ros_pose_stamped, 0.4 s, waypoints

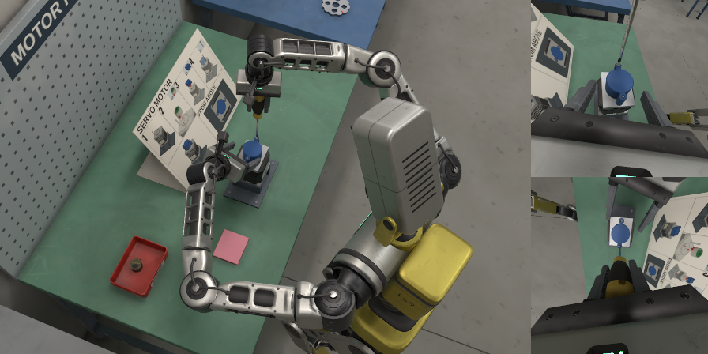R 517 -77 337, 0 0 -100, 80 60 0, 33. L 505 -6 200, 5 -82 -57, -100 -6 1, 80. Base. Camera -2 580 1442, 29 -40 -87, -77 -64 4
right_pose: {position: {x: 0.5174, y: -0.0769, z: 0.3366}, orientation: {x: -0.450, y: -0.893, z: 0.000, w: 0.002}}
right_gripper: {position: 0.0334}
left_pose: {position: {x: 0.5050, y: -0.0055, z: 0.2004}, orientation: {x: 0.648, y: -0.605, z: 0.335, w: 0.319}}
left_gripper: {position: 0.0795}
base: {forward: 0.0000, left: 0.0000, turn_left: 0.000}

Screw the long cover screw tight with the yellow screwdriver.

right_pose: {position: {x: 0.5167, y: -0.0799, z: 0.3367}, orientation: {x: 0.016, y: -1.000, z: 0.000, w: 0.002}}
right_gripper: {position: 0.0234}
left_pose: {position: {x: 0.5048, y: -0.0055, z: 0.2002}, orientation: {x: 0.648, y: -0.605, z: 0.335, w: 0.318}}
base: {forward: -0.0002, left: 0.0000, turn_left: 0.000}
